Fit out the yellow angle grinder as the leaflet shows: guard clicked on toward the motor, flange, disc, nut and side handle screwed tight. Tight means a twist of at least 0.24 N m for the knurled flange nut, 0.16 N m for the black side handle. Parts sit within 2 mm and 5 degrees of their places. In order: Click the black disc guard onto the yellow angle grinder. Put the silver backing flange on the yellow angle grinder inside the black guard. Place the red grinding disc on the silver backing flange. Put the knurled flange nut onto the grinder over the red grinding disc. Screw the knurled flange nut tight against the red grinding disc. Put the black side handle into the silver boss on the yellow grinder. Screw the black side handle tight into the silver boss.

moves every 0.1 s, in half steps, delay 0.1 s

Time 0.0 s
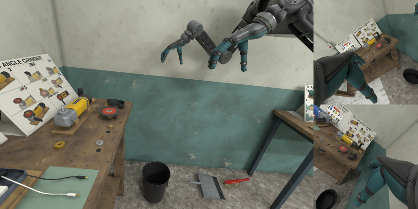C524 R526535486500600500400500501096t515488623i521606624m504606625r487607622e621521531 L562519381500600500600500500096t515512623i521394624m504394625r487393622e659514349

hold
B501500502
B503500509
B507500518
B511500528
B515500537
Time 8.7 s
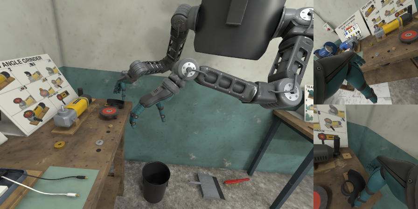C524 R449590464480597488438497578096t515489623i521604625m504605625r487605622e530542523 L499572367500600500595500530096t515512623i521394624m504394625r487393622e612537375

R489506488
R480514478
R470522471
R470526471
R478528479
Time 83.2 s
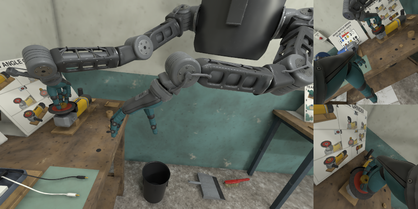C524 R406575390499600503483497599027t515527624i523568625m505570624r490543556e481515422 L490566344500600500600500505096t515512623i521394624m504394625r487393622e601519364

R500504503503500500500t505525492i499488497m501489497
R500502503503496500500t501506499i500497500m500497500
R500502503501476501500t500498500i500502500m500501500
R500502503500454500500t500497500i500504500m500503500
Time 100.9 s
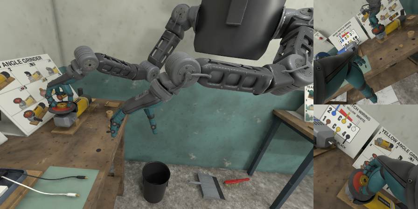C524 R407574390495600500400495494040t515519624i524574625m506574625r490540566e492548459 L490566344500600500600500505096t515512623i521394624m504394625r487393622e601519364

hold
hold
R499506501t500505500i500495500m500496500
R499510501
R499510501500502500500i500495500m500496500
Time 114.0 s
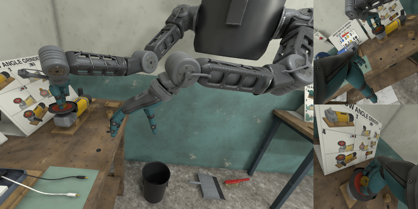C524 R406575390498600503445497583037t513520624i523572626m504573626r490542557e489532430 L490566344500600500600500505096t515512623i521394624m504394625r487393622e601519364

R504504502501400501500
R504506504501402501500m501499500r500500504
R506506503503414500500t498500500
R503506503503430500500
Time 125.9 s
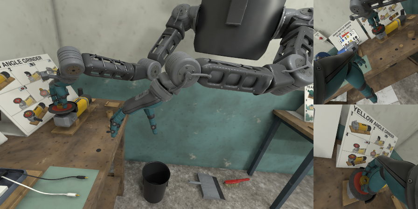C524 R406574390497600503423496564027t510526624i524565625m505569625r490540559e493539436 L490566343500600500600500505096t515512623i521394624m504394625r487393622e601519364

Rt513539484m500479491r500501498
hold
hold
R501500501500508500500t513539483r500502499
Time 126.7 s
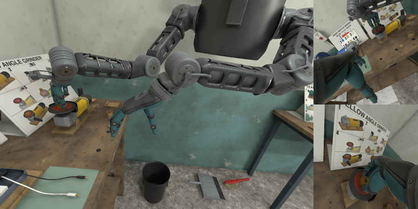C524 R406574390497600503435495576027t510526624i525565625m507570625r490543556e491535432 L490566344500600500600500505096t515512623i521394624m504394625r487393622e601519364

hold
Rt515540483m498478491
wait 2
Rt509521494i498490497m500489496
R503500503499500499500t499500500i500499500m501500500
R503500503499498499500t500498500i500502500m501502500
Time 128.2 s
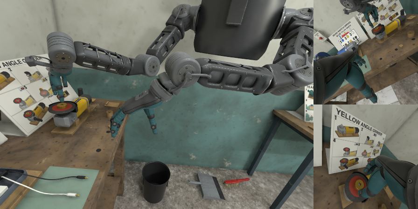C524 R407564390497600503435496576057t515511624i524583625m506583625r490541564e490534431 L490566344500600500600500505096t515512623i521394624m504394625r487393622e601519364

R500496500
hold
hold
B500500497
B500500488
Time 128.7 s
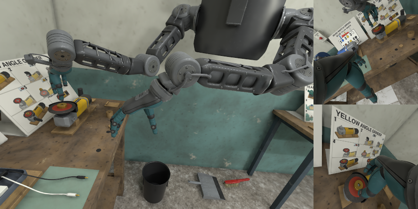C524 R407563390497600503435496576057t515511624i524582626m507582625r490540566e490534431 L490566344500600500600500505096t515512623i521394624m504394625r487393622e601519364

B500500476
B501500462
B501500450
B500500439
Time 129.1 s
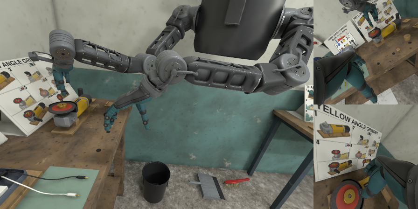C524 R402563404497600503441496581057t515511624i524582626m507582625r490540566e489534437 L482566352500600500600500497096t515512623i521394624m504394625r487393622e596519363

B500500431
B500500424
B500499420
B500499418
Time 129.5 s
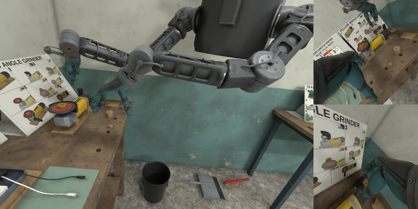C524 R396563443498600504459496591057t515511624i524582626m507582626r490540566e487534456 L463566375500600500597500477096t515512623i521394624m504394625r487393622e578518364

B501500418
B501500421
B500500426
B500500433
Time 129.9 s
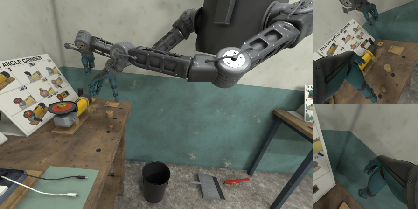C524 R397563487499600504480496598057t515511624i524582626m507582626r490540566e490534480 L448566406500600500590499456096t515512623i521394624m504394625r487393622e557518369

B500500442
B500499454
B500499466
B500500479
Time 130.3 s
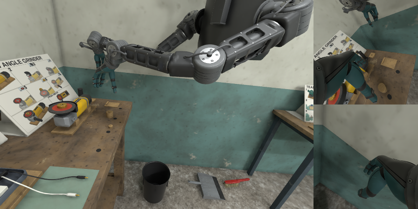C524 R405563517499600504495496600057t515511624i524582626m507582626r490540566e495534497 L442566429500600500582500442096t515512623i521394624m504394625r487393622e543518376

hold
hold
hold
hold
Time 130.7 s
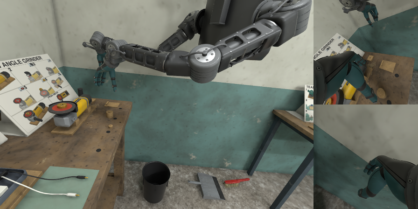C524 R406563521500600504498496600057t515511624i524582626m507582626r490540566e497534500 L441566433500600500580500440096t515512623i521394624m504394625r487393622e540518378

hold
R500502500 L500502500
R500512500e500512500 L500512500e500512500
R500528500e500530500 L500528500e500528500
R501546499e500544500 L500546500e500544500
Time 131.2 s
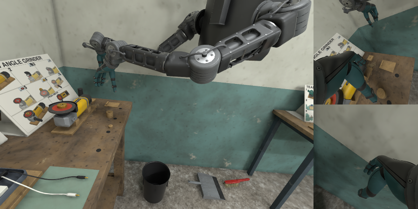C524 R406565521499600504498496600057t515511624i524582626m507582626r490540566e497534500 L441568433500600500580500440096t515512623i521394624m504394625r487393622e540519378

R501556499e501548499 L500554500e501550501
R500556500e503548500 L500556500e503550503
R499548501e500546500 L501548501e501546501
R499544501e500544500 L501544501e500544500
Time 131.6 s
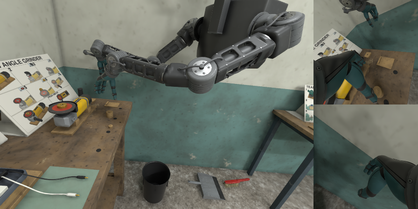C524 R406576521500600504498496600057t515511624i524582626m507582626r490540566e497543500 L441579433500600500580500440096t515512623i521394624m504394625r487393622e541529379

R500538500e500544500 L500536500e499542499
R501524499e499536501 L499526499e499534496
hold
hold
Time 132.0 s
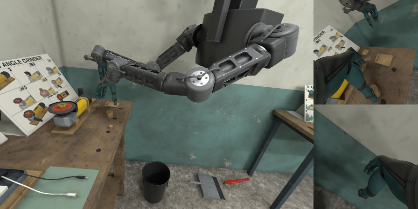C524 R406582521500600504498496600057t515511624i524582626m507582626r490540566e497552500 L441585433500600500580500440096t515512623i521394624m504394625r487393622e540537378

hold
hold
hold
R495498480500480500500t500505500i500495500m500495500 L500490470500496500500e502488470
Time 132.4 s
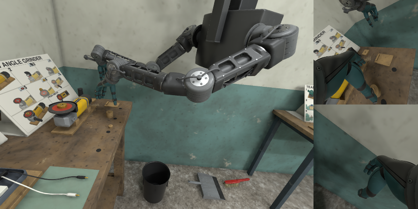C524 R406582521500600504498496600057t515511624i524582626m507582626r490540566e497552500 L441585433500600500580500440096t515512623i521394624m504394625r487393622e540537378

R489496459499458501500 L499478438500490500500e506482445
R485494434499438501500t500505500 L498468404500486500500
R484494427499430501500t500509499i500496499m500496499 L500466394500484500500
R483490426499424501500t500501500i500499500m500499500e525524526 L497462391500484500500
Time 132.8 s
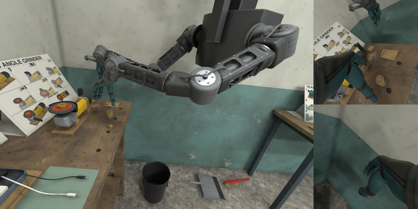C524 R404581512498600503467496594046t515516624i524577625m507577625r490540566e500556500 L441580419500600500584500446096t515512623i521394624m504394625r487393622e542535370

R482490424497424503500t500499500e519518535 L497462388500484500500
R482490424498424504500 L496464389500484500500
R483492423498424504500 L497468388500484500500
R483492423498424504500 L498476387499482499500
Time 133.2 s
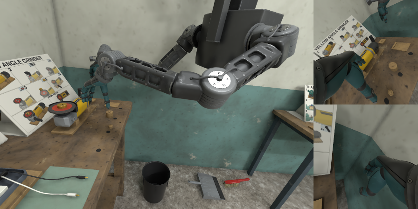C524 R400579497495600501424496565045t515517624i524577626m507576625r490540566e504560505 L440573397500600500590500456096t515512623i521394624m504394625r487393622e546533358

R480490426498426504500 L498490387500482500500
R480490426500426506500 L497520394500484500500
R480490426501424507500 L498550401500486500500
R480492426501424507500 L498570409500486500500
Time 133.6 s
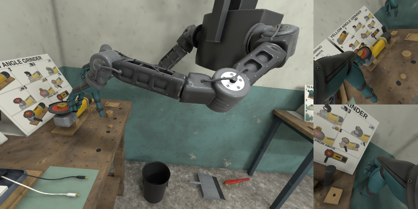C524 R396577481493600498402493518045t515517624i524577626m507576625r490540566e505560507 L440573375500600500594500467096t515512623i521394624m504394625r487393622e550531351

R480490429503426506500 L499578416500486500500
R481490430503430506500 L498576425500488500500
R484492439500438506500 L498566433500490500500
R487494457498456504500 L499548452
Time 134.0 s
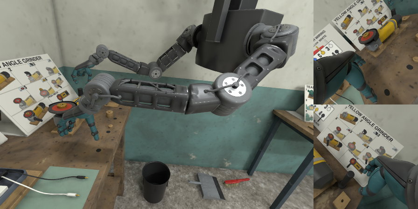C524 R393575466490599496406489467045t515517624i524577626m507576625r490540566e500556509 L440588358500600501597500476096t515512623i521394624m504394625r487393622e552534350

R492496474500472503500 L500532470497496500500
R496498490 L501514486
hold
L501500499500500500500
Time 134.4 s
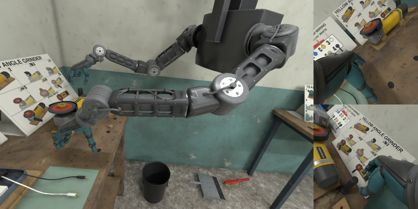C524 R391575461489599495413488451045t515517624i524577626m507576625r490540566e497553509 L440594352500600500598500478096t515512623i521394624m504394625r487393622e552535352

R500500500 L500500500
hold
R503508494
R508520485
R514534476
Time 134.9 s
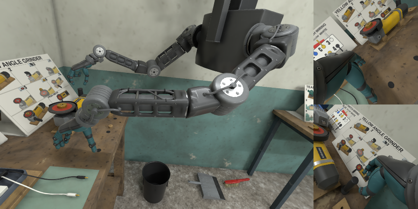C524 R391576461489599494413488452045t515517624i524577626m507576625r490540566e497553509 L440594352500600500598500478096t515512623i521394624m504394625r487393622e552535352

R515542472
R514542476
R508536488
R503530497
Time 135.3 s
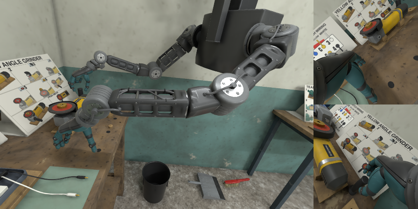C524 R394584456489599494413488452045t515517624i524577626m507576625r490540566e500556507 L440594352500600500598500478096t515512623i521394624m504394625r487393622e552535352

R500524500
R500518497
R500514497
R500508500
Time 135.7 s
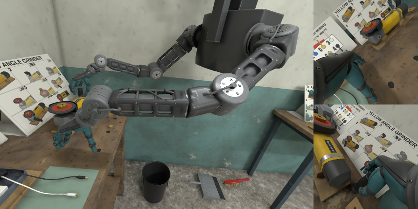C524 R394588456489599494413488452045t515517624i524577626m507576625r490540566e501557507 L440594352500600500598500478096t515512623i521394624m504394625r487393622e552535352

hold
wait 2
Rt500505500i500495500m500495500
hold
Ri500495500m500495500
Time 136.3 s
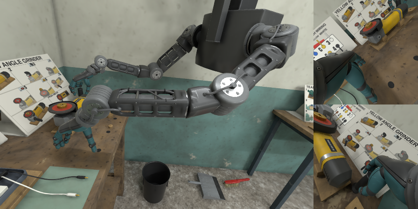C524 R394589456489599494413488452043t515518624i524576626m507575626r490540566e501557507 L440594352500600500598500478096t515512623i521394624m504394625r487393622e552535352

Rt500503500i500495500m500494500
Rt500503500i500495500m500495500
Rt500503500i500494500m500494500
Rt500504500i500494500m500494500
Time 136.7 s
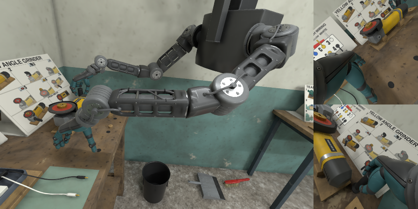C524 R394589456489599494413488452031t515523624i524569626m507568626r490540566e501557507 L440594352500600500598500478096t515512623i521394624m504394625r487393622e552535352

Rt500504500i500494500m500494500
Rt500504500i500494500m500494500
Rt500499500i500494500m500499499
Rt500502500i500499500m500498499
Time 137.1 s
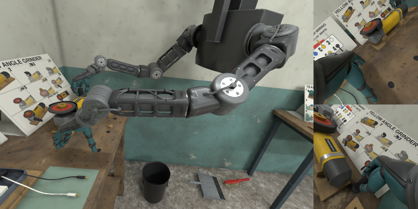C524 R394589456489599494413488452022t515525624i524562626m507562626r490540566e501557507 L440594352500600500598500478096t515512623i521394624m504394625r487393622e552535352

Rt501510498i499497499m499495498r500500499
Rt501518495i499495497m499492497r500500497
Rt501516496i499494497
Rt501515496i499493498m500491497r500500497
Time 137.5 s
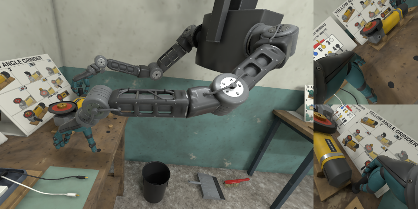C524 R394589456489599494413488452020t515526624i524560626m506561626r490540565e501557507 L440594352500600500598500478096t515512623i521394624m504394625r487393622e552535352

Rr500500497
R500498500
R500490500r500500497
R501476499499498501500
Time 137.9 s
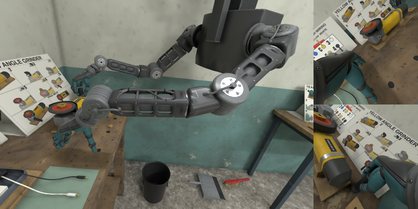C524 R394589456489599494413488452019t516526624i524560626m506561626r490541561e501557507 L440594352500600500598500478096t515512623i521394624m504394625r487393622e552535352

R504452493500494506500t500515496r500501497
R510432488501488510500
R519410477504478516500
R527398467505470520500r500501499
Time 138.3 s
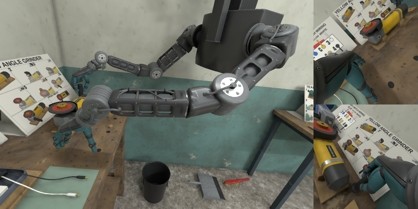C524 R395580454486599494416485448019t516526624i524560626m506561626r490541557e501557508 L440594352500600500598500478096t515512623i521394624m504394625r487393622e552535352

R539400453510458529500
R547416442516448537500t500517496i499492497m500491496r500501499
R555448433521442543500t501519495m499490496
R556472428525440545500t501521494i498491497m499489495
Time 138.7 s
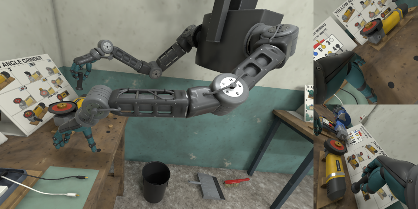C524 R402561446468595495437475426019t515526624i524559625m507561626r490542556e500556511 L440594352500600500598500478096t515512623i521394624m504394625r487393622e552535352

R558492427531442545500
R556498428534444545500
R556504428539446545500
R556504428542448545500
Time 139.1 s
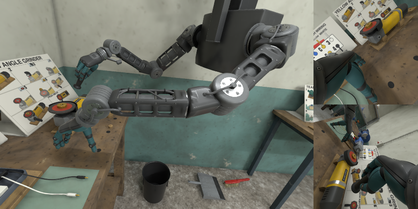C524 R412557431442581495480480404019t515527624i524559625m506561626r490543556e501556515 L440594352500600500598500478096t515512623i521394624m504394625r487393622e552535352

R555504427547452544500
R556506428549458544500
R555504427554462546500e481486465
R555506427556464546500
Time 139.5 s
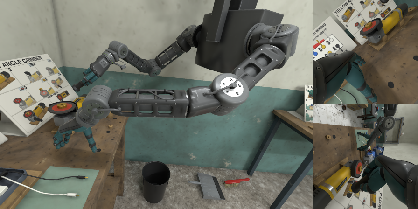C524 R423557416421561495516512402019t515527624i524559625m506561626r490543556e497553514 L440594352500600500598500478096t515512623i521394624m504394625r487393622e552535352

R555506427558470545500t500515496i499494498m500492497
R554512428561474545500t500516496
R554526428562478546500t501518495i499493497m500490496
R551548431561484545500t501519494i498492497
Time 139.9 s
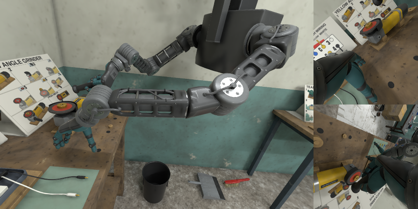C524 R433558402406534495525556421019t515526624i524559625m506561626r490543556e493549504 L440594352500600500598500478096t515512623i521394624m504394625r487393622e552535352

R542578445548490534500t501521494i498491497m499489495
R528602463533494521500
R515618484518498511500
R503618494
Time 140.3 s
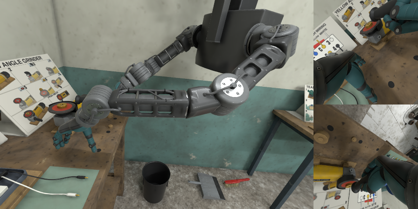C524 R441571390401512495513584448018t515527624i523559625m506561626r490543556e495549491 L440594352500600500598500478096t515512623i521394624m504394625r487393622e552535352

R492596500
R484568501
R482536501
R486514499
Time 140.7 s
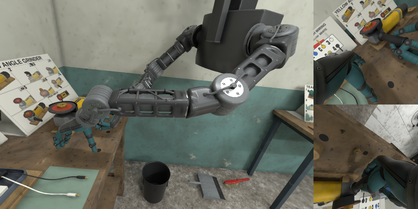C524 R440591390401510496511586450018t515527624i523559625m505561626r490543556e500553488 L440594352500600500598500478096t515512623i521394624m504394625r487393622e552535352

R492500500
R497498500
hold
hold
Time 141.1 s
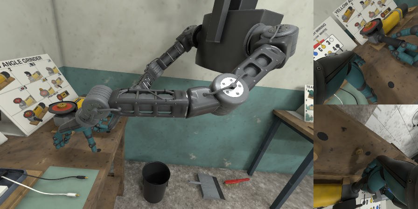C524 R438592390401510495511586450018t515527624i523559625m505561626r490543556e500553488 L440594352500600500598500478096t515512623i521394624m504394625r487393622e552535352

R497502503500498503500
R496506507500498506500
R497506508500498506500
R497504506500498506500
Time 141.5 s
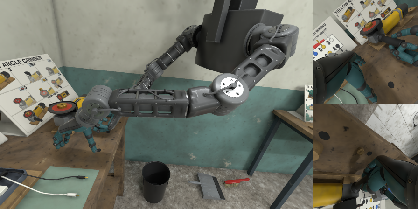C524 R438593391400508494510586450018t515527624i523559625m505561626r490543556e500553489 L440594352500600500598500478096t515512623i521394624m504394625r487393622e552535352

hold
hold
hold
R494500500
R490500501500500497500t500520494
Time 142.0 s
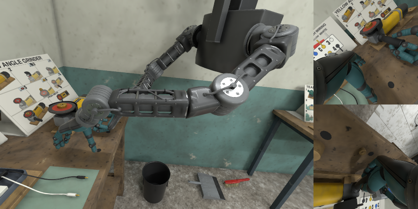C524 R437593391400506493508586450018t515527624i523559625m505561626r490543556e500553490 L440594352500600500598500478096t515512623i521394624m504394625r487393622e552535352

R489500500
R489500500496502498500
R494500500479502501500
R497500500457500501500
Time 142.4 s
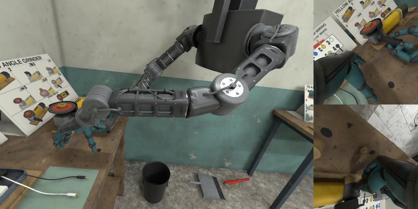C524 R435593391400507494509586450018t515527624i523559625m505561626r490543556e499553489 L440594352500600500598500478096t515512623i521394624m504394625r487393622e552535352

R497500500433500502500
R497500500421500503500
R497500500425500502500
R497500500439500502500
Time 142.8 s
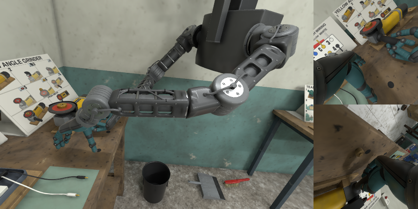C524 R435593391400504493508559420018t514527624i523559625m505562626r490543556e504559497 L440594352500600500598500478096t515512623i521394624m504394625r487393622e552535352

R503500500463500501500
R507498502
R508498503t503520494m500487495
hold
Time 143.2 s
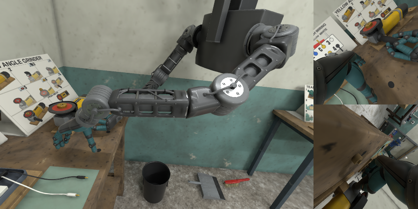C524 R435593391400501492508534406018t513527624i524559625m505562626r490543556e511564499 L440594352500600500598500478096t515512623i521394624m504394625r487393622e552535352

hold
R506500497t501514496i499492497m500489495
R504498496506500500500t500505499i499497499m500496499
R503496497527502497500t500499500i500501500m500501500
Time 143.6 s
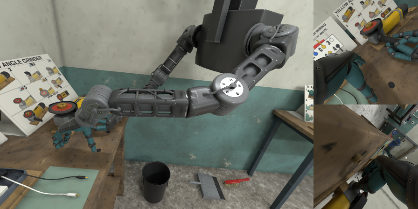C524 R436593391400501492508534406019t514527624i524559625m506562626r490543556e511564499 L440594352500600500598500478096t515512623i521394624m504394625r487393622e552535352

R504496499553504495500t500498500i500504500m500504500
R507496499582504492500t499496500i500505500m500506500
R511498500604504491500t499491499i500513499m500511499r500498504
R513498499615502491500t500494500i500511500m500508499r500499505
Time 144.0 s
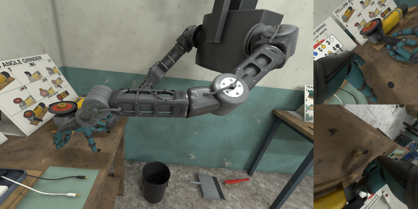C524 R436593391400507496508569428027t514524624i524564626m506568627r490543556e504559495 L440594353500600500598500478096t515512623i521394624m504394625r487393622e552535352

R514498498616500493500t501498500i500506500m500504499r500499505
R511498498615494494500t501502500r500499506e500432377
R509500497612490497500t501502500e507416373
R500500500596492498500m500499500e521418379
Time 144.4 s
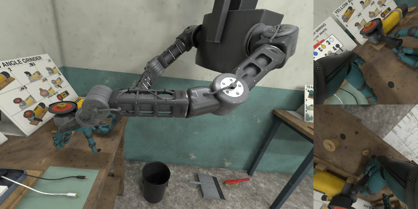C524 R439593391401512500512599500038t515520624i524573625m506574625r490540564e500547475 L440594352500600500598500478096t515512623i521394624m504394625r487393622e552535352

R496496501576494500500r500500501
R497496503545498499500r500500501
hold
hold
